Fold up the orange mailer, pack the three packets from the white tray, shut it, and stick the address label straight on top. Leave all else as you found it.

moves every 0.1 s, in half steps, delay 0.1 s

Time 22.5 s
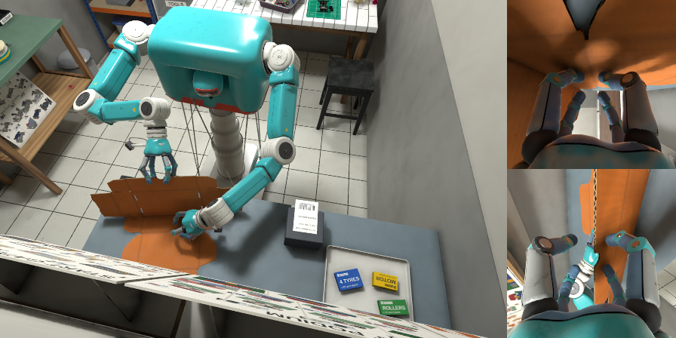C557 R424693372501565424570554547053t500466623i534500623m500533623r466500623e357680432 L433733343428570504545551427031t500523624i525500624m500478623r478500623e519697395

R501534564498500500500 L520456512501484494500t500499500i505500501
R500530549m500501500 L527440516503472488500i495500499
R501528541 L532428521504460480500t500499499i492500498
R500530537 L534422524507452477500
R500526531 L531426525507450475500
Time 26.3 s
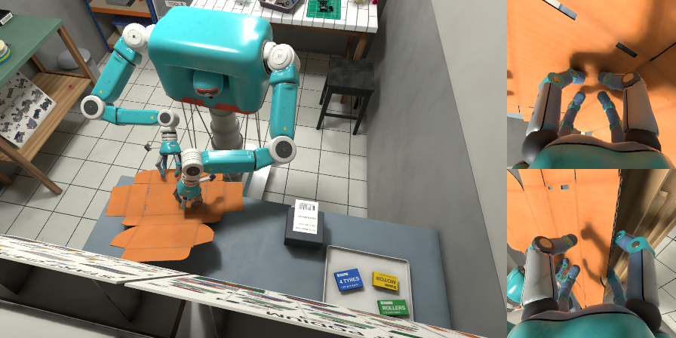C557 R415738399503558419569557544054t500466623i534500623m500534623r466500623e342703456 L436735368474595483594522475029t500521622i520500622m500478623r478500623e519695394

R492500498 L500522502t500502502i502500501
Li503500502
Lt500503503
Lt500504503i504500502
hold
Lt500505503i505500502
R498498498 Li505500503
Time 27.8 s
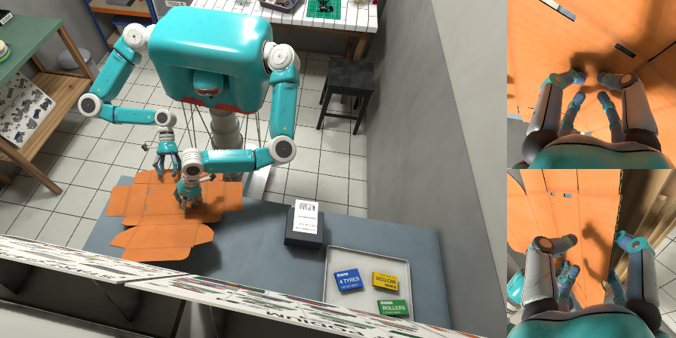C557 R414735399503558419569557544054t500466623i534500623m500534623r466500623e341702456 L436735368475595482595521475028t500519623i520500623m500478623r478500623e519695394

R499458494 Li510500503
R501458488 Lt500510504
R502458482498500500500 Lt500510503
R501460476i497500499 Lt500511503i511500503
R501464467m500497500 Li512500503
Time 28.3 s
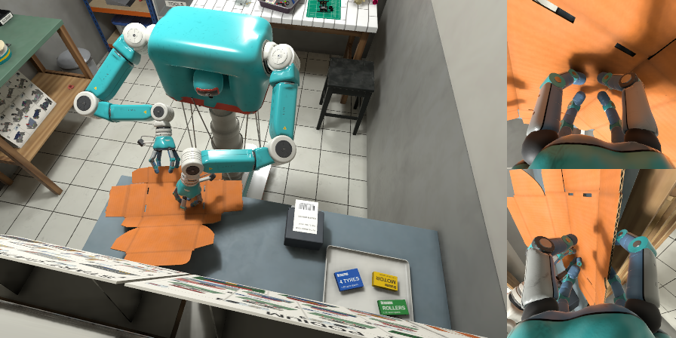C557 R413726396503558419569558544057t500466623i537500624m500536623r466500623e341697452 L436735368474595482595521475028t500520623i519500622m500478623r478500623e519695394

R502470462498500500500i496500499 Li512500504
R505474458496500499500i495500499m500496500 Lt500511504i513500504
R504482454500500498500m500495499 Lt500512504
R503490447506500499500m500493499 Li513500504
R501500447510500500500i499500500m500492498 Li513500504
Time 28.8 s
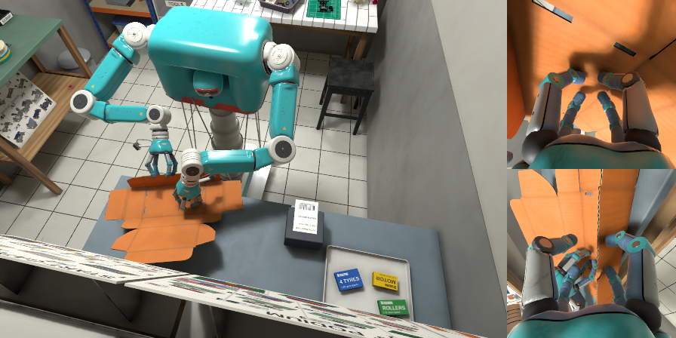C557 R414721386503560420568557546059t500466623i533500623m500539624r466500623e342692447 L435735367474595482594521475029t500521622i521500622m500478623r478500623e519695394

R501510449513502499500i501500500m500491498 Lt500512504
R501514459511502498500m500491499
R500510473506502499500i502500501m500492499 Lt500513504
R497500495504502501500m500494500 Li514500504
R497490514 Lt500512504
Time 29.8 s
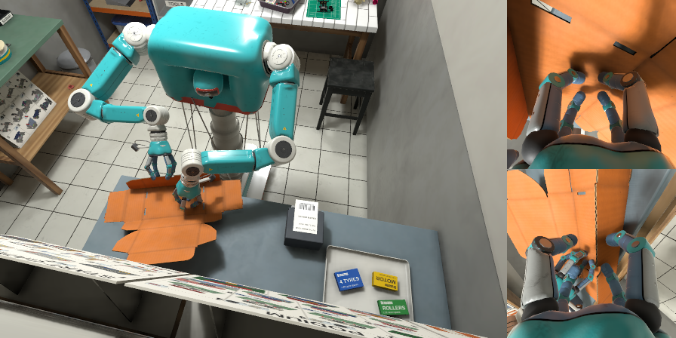C557 R414722390503569428569551552051t500466623i534500624m500530623r466500623e342690446 L435735367474595482594521475029t500521623i521500623m500478623r478500623e519695394

R499512543506500499500m500503500
R499508533508500500500m500503500
R499504516m500503500 Lt500511504
Li516500504
hold
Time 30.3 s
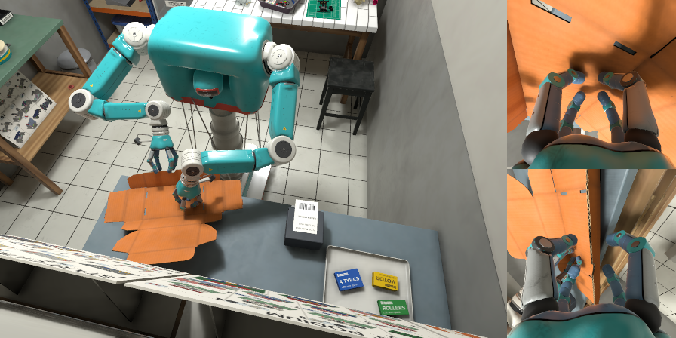C557 R414724397502572431569549553054t500466623i535500624m500534623r466500623e341691448 L435735367474595482594521475029t500521623i521500623m500478623r478500623e519695394

Li517500504
R499492504t500509500i491500500m500491500r508500500
R499484512t500512500i487500500m500488500r512500500
R492480519t500513500i487500500m500487500r512500500 Lt500510504
R479484520506498501500t500513500i486500500m500487500r512500500 Li517500504
R462496516512496501500t500513500i486500500m500487500r512500500
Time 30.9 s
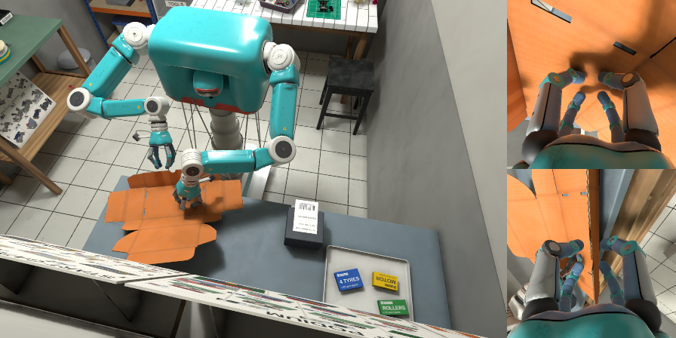C557 R411721400503573432568549555028t500480624i522500624m500521624r478500623e339689449 L435735367474595482594521475029t500521623i521500623m500478623r478500623e519695394

R443508508515494499500t500506500i493500500m500494500r512500500 Li517500504
R434514504516494499500t500505499i493500499m500493499r506500499
R434516502518494502500i496500498
R441516498514494501500t500507497i489500495m500489495r508500496
R452518494508496500500t500501500i498500500m500498500r502500500
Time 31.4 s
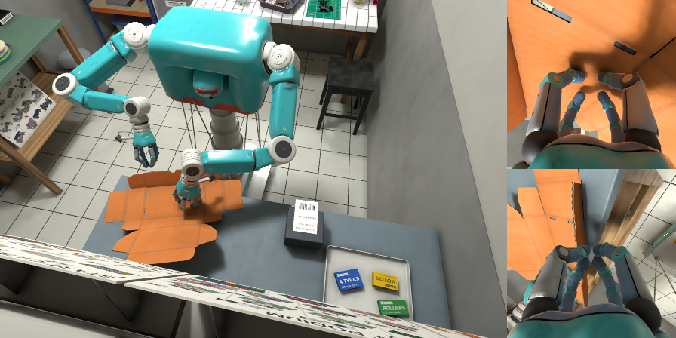C557 R395724402506582443565540565008t500490622i510500622m500511623r488500622e326681461 L435735367474595482594521475029t500521623i522500623m500478623r478500623e519695394

R460520487t500505497i491500495m500491495r509500495 Lt500509503
R465520484t500498502i503500502m500502502r499500502 Li517500504
R467518483t500498501m500502501
R470516479502500500500
R475510474504500501500
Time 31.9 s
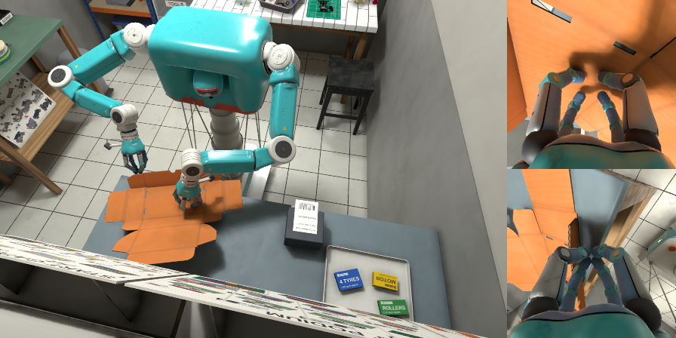C557 R385730396506583445564539566008t500489623i511500623m500510623r489500623e322680467 L435735367474595482594521475029t500521623i522500623m500478623r478500623e519695394

R480500469506500501500
R487494465510500502500
R492490461514500503500r499500500
R500486461516500501500 Lt500508503
R508482461516500501500
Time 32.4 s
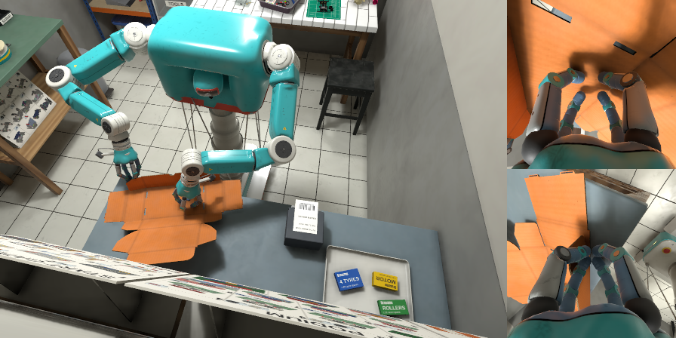C557 R382729388505589454564533570008t500489623i511500623m500510623r491500623e325676460 L435735367474595482594521475029t500521623i522500623m500478623r478500623e519695394

R516480465516500501500
R521480468516500501500r497500501
R527482471516500501500r496500501 Li518500505
R534486477516500501500r495500502
R536490483514500501500r494500502
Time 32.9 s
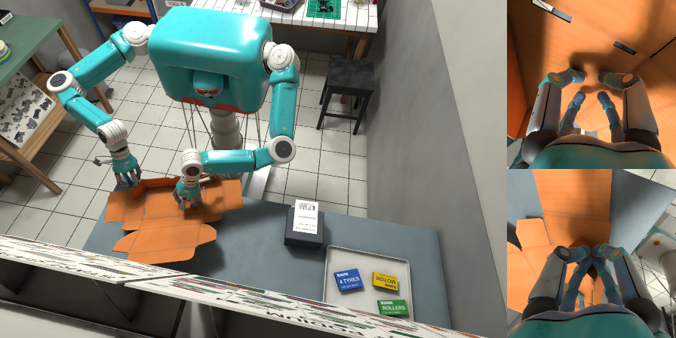C557 R388725380504595468563523574008t500489623i511500623m500511623r492500621e334673447 L435735367474595482594521475029t500521623i522500623m500478623r478500623e519695394

R539492488514500503500r493500503
R545492491512500501500 Lt500507502
R550494494511500498500m500502501r492500504 Li517500504
R542496495507500497500r491500504 Lt500502501
R529504500m500507503r492500504 Lt500499500i506500502m500502499r502500499
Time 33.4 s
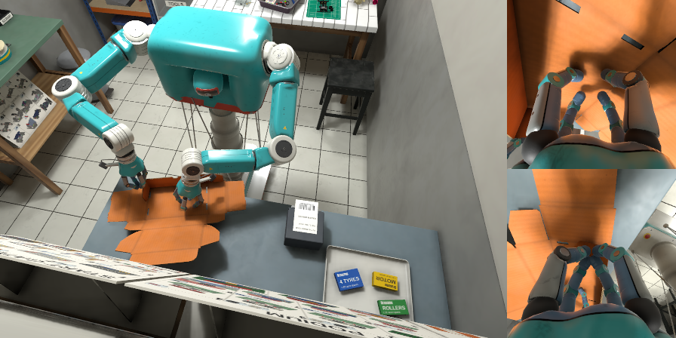C557 R397723379503598478563515576002t500489623i511500624m500504620r487500624e342671439 L436735367475595482595521475034t500526624i524500624m500478623r478500623e519695394

Rm500510504r501500499 Lt500492497i491500496m500509496r509500496
Rm500511505r504500498 Lt500486494i481500491m500517492r517500492
Rm500512505 Lt500482492i474500487m500523488r523500488
Rm500513506 Lt500486494i478500487m500520488r520500488
Rm500514506 Lt500511507i513500506m500486506r486500506
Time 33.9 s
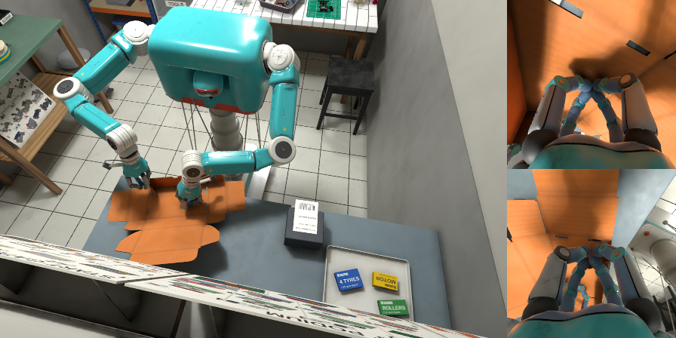C557 R398723379503598479563515576003t500489623i511500624m500505620r488500623e343671439 L436738368475595483595521475001t500508615i506500616m500493616r494500616e519696395

Rm500515506r501500500 Lt500517509
Rm500516506 Lt500520510
Lt500521509i513500506r492500503
Rm500515506 Lt500521508i514500505
Rm500515506 Lt500523508i514500505
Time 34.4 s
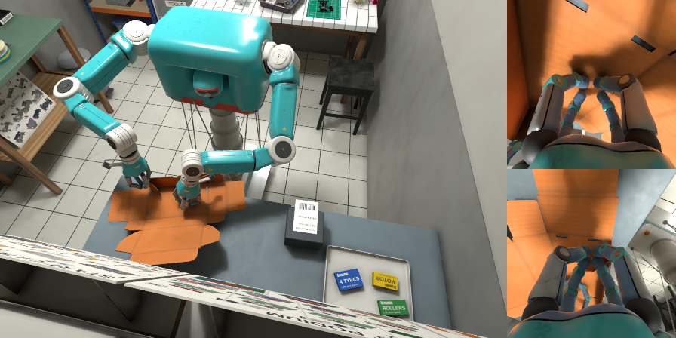C557 R398722379503598479563515576009t500489623i511500624m500511623r489500623e343671439 L435736368473595483594522475022t500514620i515500620m500479623r479500623e519696395

Lt500524507i515500505
Lt500524507i515500505
Rm500506502 Lt500525506i515500505
Rm500503501 Lt500525506i515500505
Rm500498499 Lt500525506i516500505
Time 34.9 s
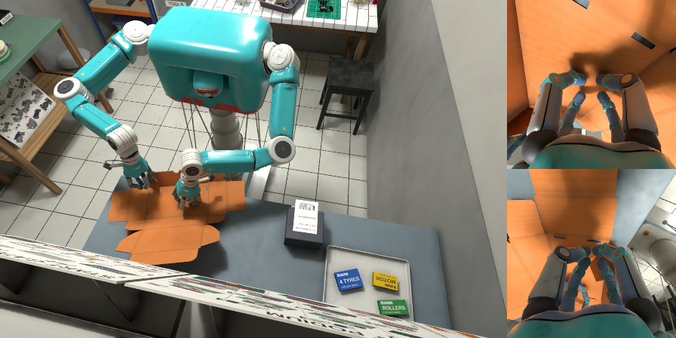C557 R398724379503598479563515576019t500489623i511500624m500521627r489500623e343672439 L434735368473595483594522475027t500519622i519500622m500478623r479500623e518695394

Rm500496498 Lt500525506
R500498500t500496500i504500500m500499498r496500500 Lt500529505i521500504m500495500r495500500
R499492506496500501500t500494500i506500499m500502497r494500500 Lt500530504i522500503
R496482511492502500500m500503498 Lt500530503i523500503
R494472517490502498500m500502498 Lt500528503i521500503
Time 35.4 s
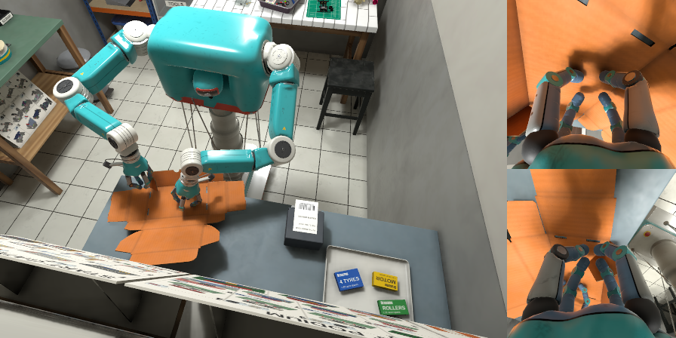C557 R397722381502597476564518575021t500484623i515500623m500519624r485500623e341671440 L434735368473595483594522475038t500526622i526500623m500474623r475500623e518695394

R494468519490502498500 L512524501
R503468517488502499500m500499499 L516516499502496498500t500514503i509500502m500501500r502500500
R514472509486500499500m500498500 L521506498t500496500i491500498m500511497r511500497
R538480496478500499500 L524490495502494498500t500483494i476500490m500522490r522500490
R556490485470500498500 L522474492500494500500t500473488i464500480m500532481r531500481
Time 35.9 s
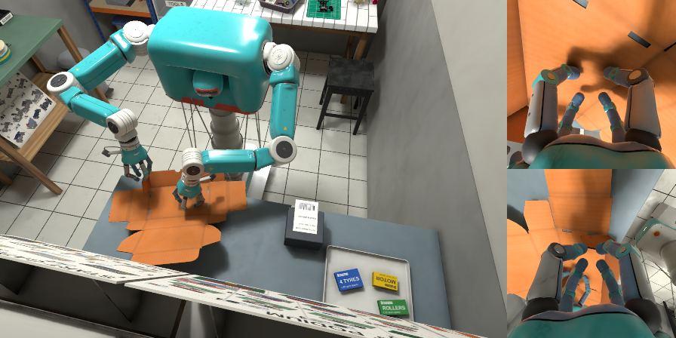C557 R400715383503592462565527571022t500483623i517500623m500518623r483500623e338670443 L437734367475595483595521478029t500525622i522500621m500482620r483500620e520695394

R565504481470500498500 L524456495497496503500t500501501i505500502m500491503r491500503
R564516477472500498500m500499500 L531450497497496505500t500511505r481500508
R553532474480500498500 L544450495494496509500
R538544477490500500500 L552448495494498511500
R529550482 L556446496491500512500
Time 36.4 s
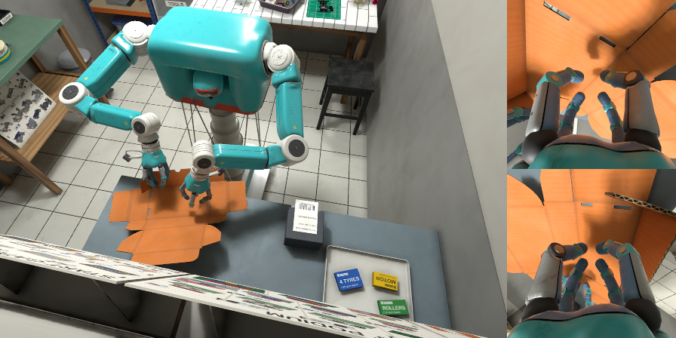C557 R415721376505582443565540564021t500483623i517500623m500517623r483500623e347678437 L447722365469593478594527480038t500526623i525500623m500475623r475500623e532692393

R522548484498500500500 L559446494491500512500
R513540488 L560448495491500512500
R508530493 L559450494493502515500
R503522497 L554464485498502518500
R500518498 L551482474508502520500
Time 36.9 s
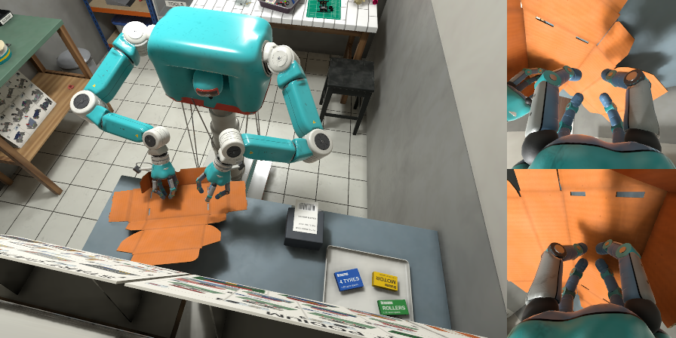C557 R419732373505582443565541564021t500483623i517500623m500517623r483500623e352684437 L463709363456586473590538477040t500527623i527500623m500474623r474500623e551689397

R500516498 L542504458519502525500
R500514500 L536522446529504529500
R500512500 L535534440533504529500
R500510500i500500501 L532536437534504532500
R500510500m500501501 L532538437534504532500
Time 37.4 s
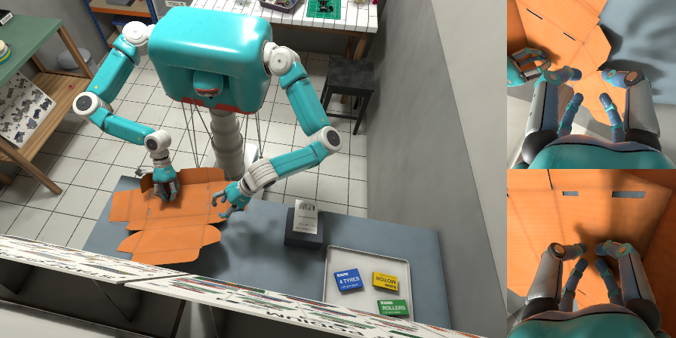C557 R419735372505582442565541564019t500483623i515500622m500515622r483500623e352685437 L473715349434575496575565489040t500527623i527500623m500474623r474500623e556694401

Ri502500502m500502502 L531538439532504531500
Rm500503502 L525532448527504526500
Ri504500502 L519526459522504521500
Ri505500503m500505503 L511514478512502511500
hold
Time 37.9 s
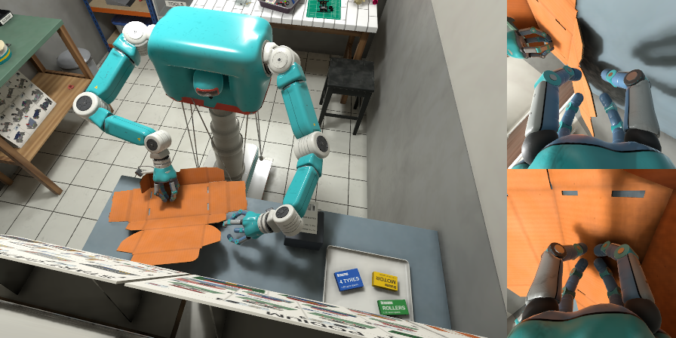C557 R419735372505582443565541564017t500483623i514500622m500514622r483500623e352685437 L479722337420558514559581503040t500527623i527500623m500474623r474500623e545695397

Ri506500503m500506503
Ri507500503m500507503
hold
Ri508500503m500508503
Ri509500503 L500500498
Rm500509503
Ri510500504m500510504 L500500498
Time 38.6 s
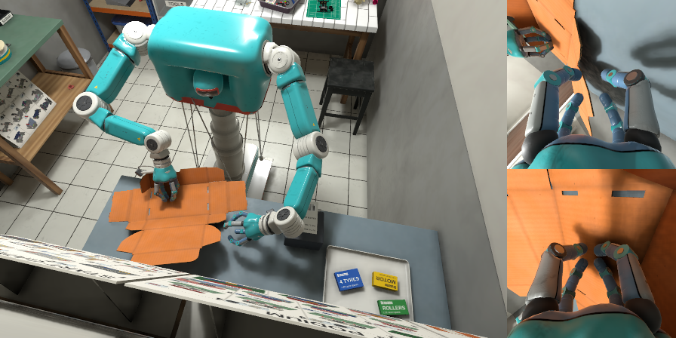C557 R419735372505582442565541564017t500483623i514500622m500514622r483500623e352685437 L479722336420558514559581503040t500527623i527500623m500474623r474500623e545695397

hold
Ri511500504m500511504
hold
Ri512500504m500512504 L491500502501498504500
L478504506502494509500
Ri513500504m500513504 L468506507503492513500
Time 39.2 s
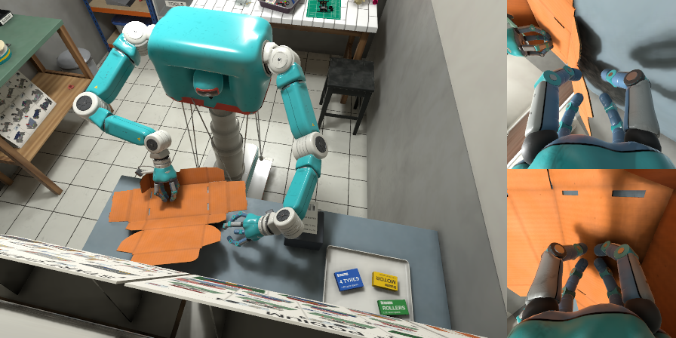C557 R419735372505582442565541564018t500483623i514500622m500514622r483500623e352685437 L477723337418555512556582505040t500527623i527500623m500474623r474500623e545697398

L462506506503492513500
Ri514500504m500514504 L460504504
Ri514500505m500514505 L463502500502498502500
L464500498
Ri514500505m500514505 L464500498
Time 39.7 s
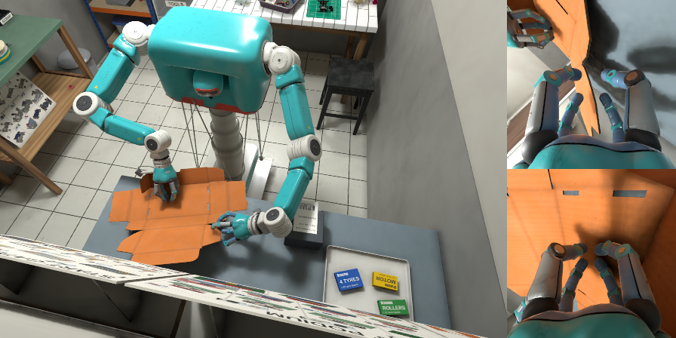C557 R419735372505581442565541564019t500483623i515500623m500515623r483500623e352685437 L466724337414550510551586509040t500527623i527500623m500474623r474500623e540700399

L465500499
Ri514500505m500514505 L471500500
Ri515500505m500515505 L480498500
hold
hold
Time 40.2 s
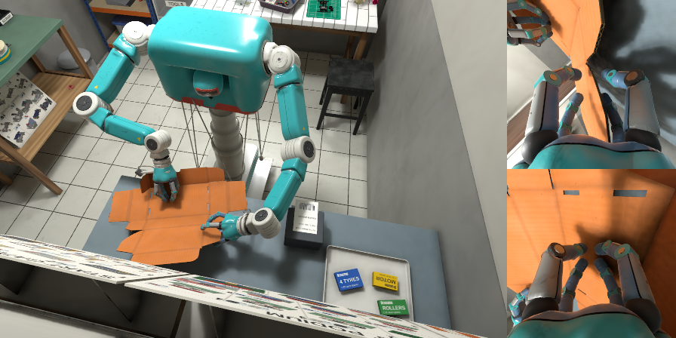C557 R419734372505581442565541564019t500483623i516500623m500516623r483500623e352685437 L460724337414550510551586509040t500527623i527500623m500474623r474500623e535700398

hold
Rm500515504 Lt500495500i495500500m500505500r505500500
Ri515500504m500516504 L500496502498500500500
Ri516500504 Lt500495500i494500500m500505500r505500500
Lt500495500i494500500m500505500r505500500
Lt500495500i494500500m500505500r505500500
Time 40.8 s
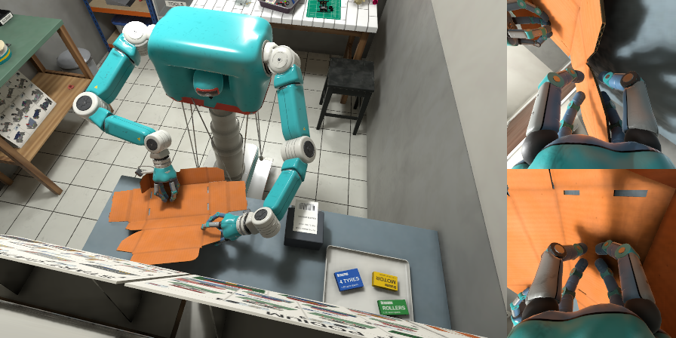C557 R419734372505581442565541564020t500483623i516500623m500516623r483500623e352685437 L460724337414550510551586508029t500521623i521500623m500479623r479500623e536700398

L500496502496502501500t500495500i494500500m500505500r505500500
L500488508487506501500t500495500i494500500m500505500r506500500
Ri516500505m500516505 L498478518475508501500t500495500i494500500m500505500r506500500
L498470530461512500500t500495500i494500500m500506500r506500500
L497466540451518500500t500495500i494500500m500506500r500500499
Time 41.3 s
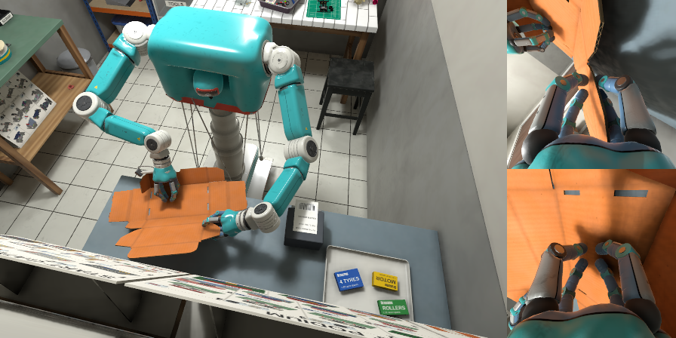C557 R419734372505581442565541564020t500483623i517500623m500517623r483500623e352685437 L459720341414551506551586489014t500513623i513500624m500486624r486500624e541702400

L496468548445520500500t500495500i494500500m500506500e546514524
L495474552447518499500t500500499i493500499m500506499
L495480554447518497500t500501499i493500499m500506499r499500500
L494486556447520497500i498500499m500506499
Rm500515505 L496494558447520497500m500506500r499500501
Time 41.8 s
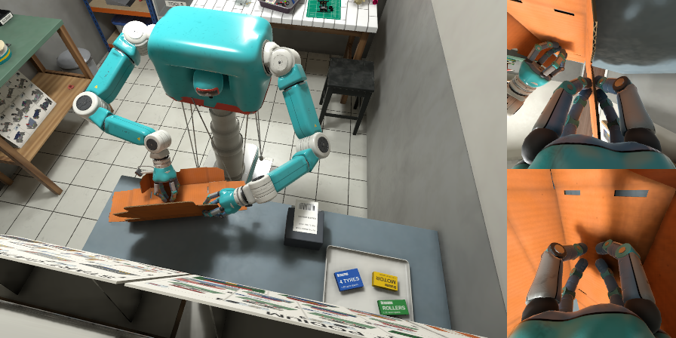C557 R419734372505581442565541564021t500483623i517500623m500517623r483500623e352685437 L458714355416553494546565439007t500513623i507500624m500492624r485500623e552706407

Ri515500505 L496502558448518495500t500487493i480500487m500518488r517500491
L494510556448518495500t500475483i464500469m500532470r533500475
L495514552450518493500t500468473i458500451m500539452r540500460
L498512538464514494500t500471475i459500452m500539454r536500464
L500506520482508498500t500473476
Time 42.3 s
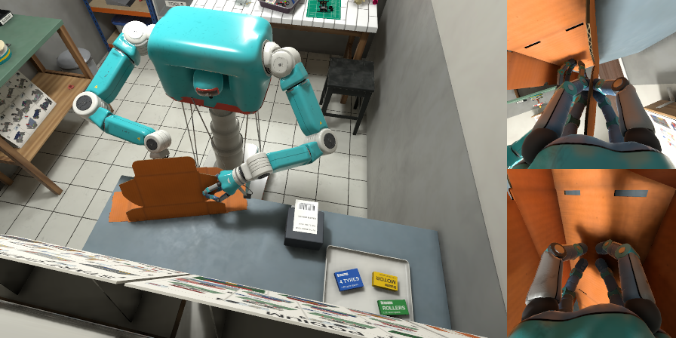C557 R419734372505581442565541564021t500483623i517500623m500517623r483500623e352685437 L457717369417552483536528411000t500508621i505500623m500495623r490500621e559710415

L501498496506500501500r535500465
L503488478524492503500t500473477
L503486468532488503500
L503488468532490505500
L504494474524492503500
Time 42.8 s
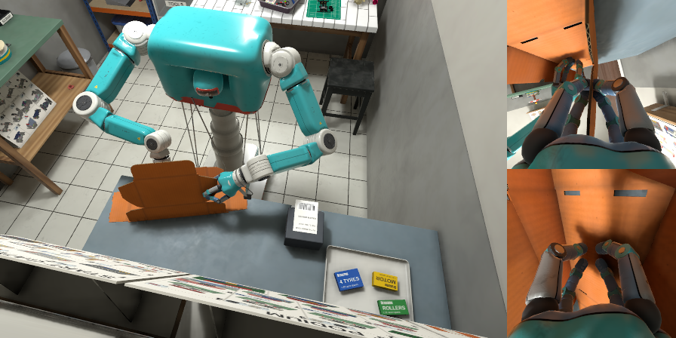C557 R419734372505581442565541564021t500483623i517500623m500517623r483500623e352685437 L457715364416553487540544419000t500508621i505500623m500495623r490500621e557709412

L501500484516494501500
L502506492
Ri515500504 L501510496i459500452m500538454r535500467
Rm500514504
L500512498
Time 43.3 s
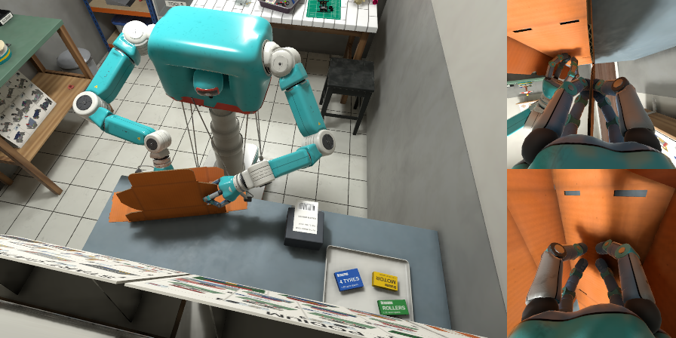C557 R419734372505581442565541563021t500483623i517500623m500517623r483500623e352685437 L458715362415552489541550424000t500508621i505500623m500495622r490500621e556708411

hold
Lt500474478i459500451m500538453
R498512502t500496500i519500503m500519503r496500500
R498500502t500488500i529500501m500529501r487500500
R497482503t500480500i541500499m500540499r479500500
R494464507t500475500i548500494m500548494r474500500
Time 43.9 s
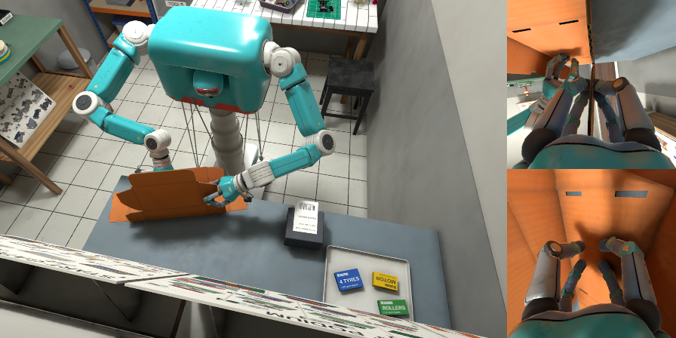C557 R419732372505582442565541564048t500473623i534500624m500534624r474500623e352684437 L458715361415552489541550424000t500508621i505500623m500495622r490500621e556708411

R489446512t500473500i549500488m500548488r471500500
R484430519t500474500i526500494m500525495r472500500 Lt500474479i459500450r534500468
R477424524i502500501m500502501
R462428525i489500505m500489505r489500499
R450434522i488500505m500488505
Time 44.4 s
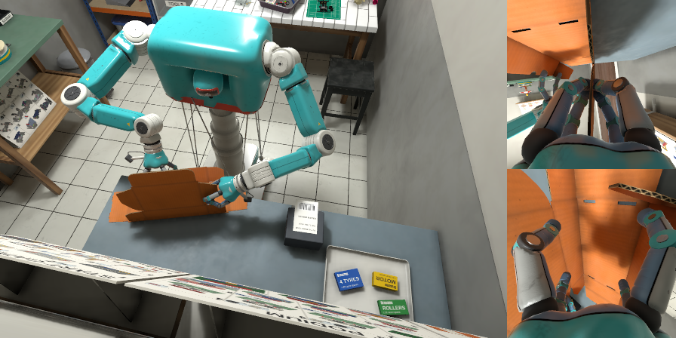C557 R413715378505582442565541564116t500440624i570500620m500569620r440500624e344674439 L458715361415552489541550424000t500508621i505500623m500495622r490500621e556708411

R441450516503504495500i492500503
R439464509506512489500 Li459500449m501539452
R451480502512526480500
R464490496516538471500
R473498492520546463500
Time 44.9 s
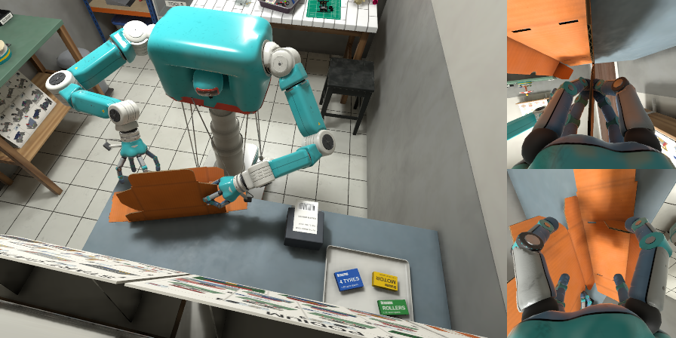C557 R399706380508585448581525553110t500439623i562500623m500562623r438500623e334670446 L458715361415552489541550424000t500508621i505500623m500495622r490500621e556708411

R477500491523550460500
R481502492523552460500 Li459500448m501539451r534499469
R483502492524552462500
R481504492526554465500
R481502492528554467500
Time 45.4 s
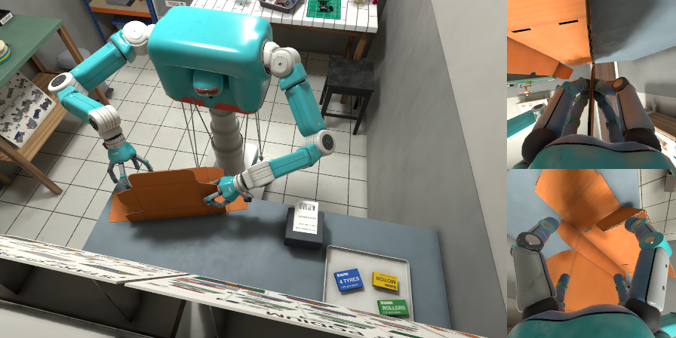C557 R393707378518591463598483507110t500439623i562500623m500562623r438500623e334674448 L458715361415552489541550424000t500508621i505500623m500495622r490500621e556708411

R481502492531554470500
R482502490533554472500 Lt501475480i459499447m501539451r534499470
R482502490533554472500
R481502492532554474500e505500495
R481502492534554477500
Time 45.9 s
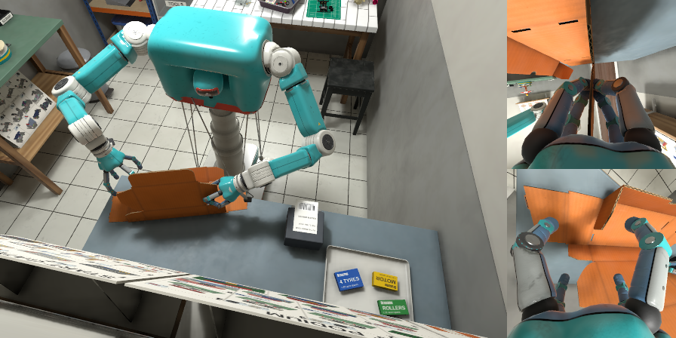C557 R388709376529593480579464450110t500439623i562500623m500562623r438500623e336676446 L458715361415552489541550424000t500508621i505500623m500495622r490500621e556708411

R481502492535554479500
R483502492538554484500
R481502492539554488500 Lt501475480i459499446m501539450r533499470
R481502492539554488500
R481502492537554488500 Lt501475480m501539450r533499471
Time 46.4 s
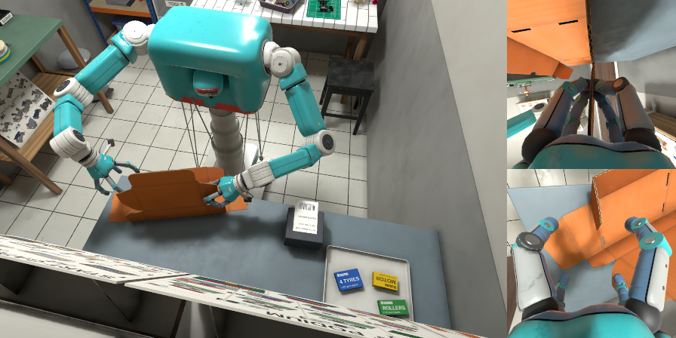C557 R383710374539592498531485406110t500439623i562500623m500562623r438500623e340675443 L458715361415552489541550424000t500508621i505500623m500495622r490500621e556708411

R485502493533546489500
R489502496526536491500
R493500496513520497500
R498498500504506499500
Li459499445m501539449r533499471
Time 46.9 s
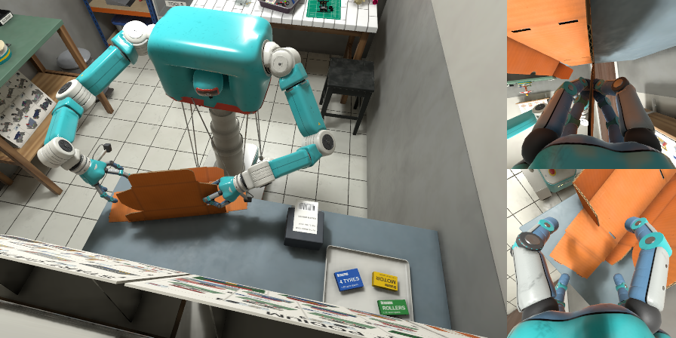C557 R381710373544590504509500400110t500439623i562500623m500562623r438500623e342675441 L458715361415552489541550424000t500508621i505500623m500495622r490500621e556708411

Lt501475481i459499445m501539449r533499472
Rt500494500i491500500m500502502r509500500
Rt500484496i481500501m500512497r521500501
Rt500476490i481500501m500521492r521500501 Lt501475481i459499445m501539449r533499472
Rt500477488i485500500m500520491r519500500 Lt501475481m501539449r533499472
Rt500483489m500519490r517500499 Lt501475480i459499444m501539448r533499472
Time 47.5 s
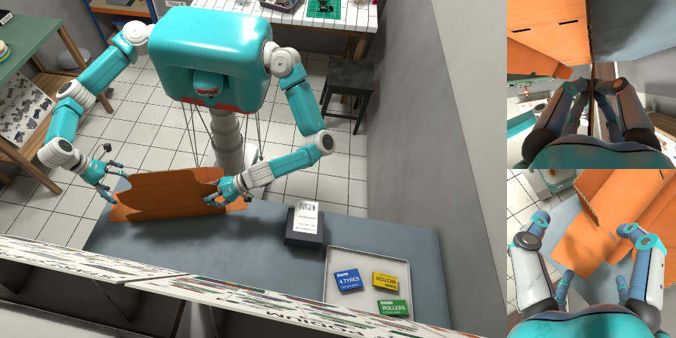C557 R381710373544590504509500400126t500420618i545500624m500575620r456500624e342675441 L458715361415552489541550424000t500508621i505500623m500495622r490500621e556708411

Rt500487491m500513492r515500499 Lt501475480i459499444m501539448r533499472
Rt500491493m500510494 Lt501476480i459499444m501539448r533499472
Rm500507496 Lt501476481i459499444m501539449r532499473
Rt500497498m500506497 Lt501476481i459499444m501539448r532499473
Rm500506496 Lt501476481i459499444m501539448r532499473
